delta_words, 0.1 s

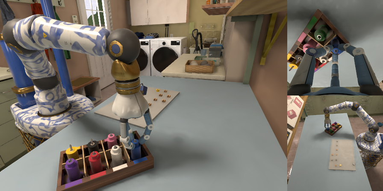R -39 287 360, 2 100 0, 62 -2 -78, 18, tips 0 -14 146, 16 9 147, -15 8 147. Base. Camera 365, -2 39 92, 100 5 0

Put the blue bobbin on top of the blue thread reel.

R up 11 open 7t500494500i504503500m495503500 B500500500
